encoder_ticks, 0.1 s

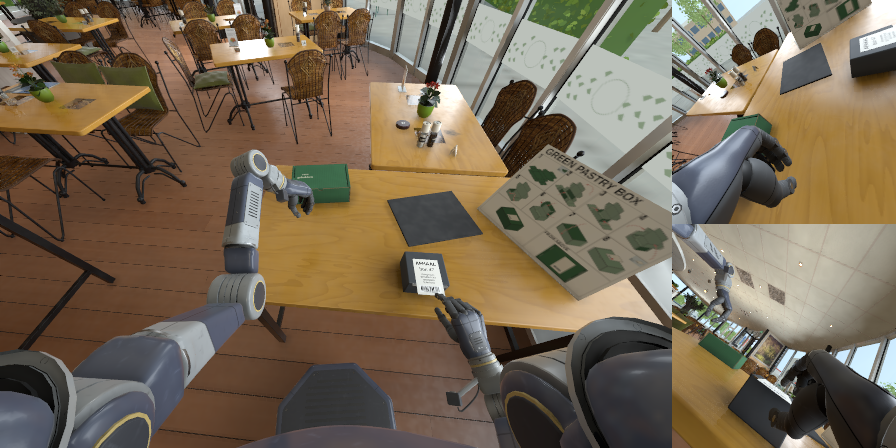R joints -8 -44 32 89 -28 60 41, 301 -296 80, 83 18 -53, 51 12 85, 20, tips 15 22 124, 15 71 125, 6 43 74, -10 40 66, -22 39 59. L joints -6 47 5 61 26 -90 -49, 598 81 145, -8 1 -100, -55 84 5, 15, tips 15 -32 124, 21 -62 125, 4 -62 125, -12 -63 122, -28 -65 109. Torso joints 622. Base. Head -3 52. Camera 107 -4 697, 62 -3 -78, -5 -100 0
1957,1546,2413,3063,1725,2734,2520,20,15,22,124,15,71,125,6,43,74,-10,40,66,-22,39,59,1982,2585,2103,2745,2339,1026,1485,15,15,-32,124,21,-62,125,4,-62,125,-12,-63,122,-28,-65,109,622,0,0,2048,2015,2635

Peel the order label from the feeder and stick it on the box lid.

1942,1571,2410,3065,1717,2700,2524,18,15,23,124,15,71,125,6,43,74,-10,40,66,-21,39,59,1982,2585,2103,2745,2339,1026,1485,15,15,-31,124,21,-61,125,4,-62,125,-12,-63,122,-27,-65,109,622,0,0,2048,2016,2634
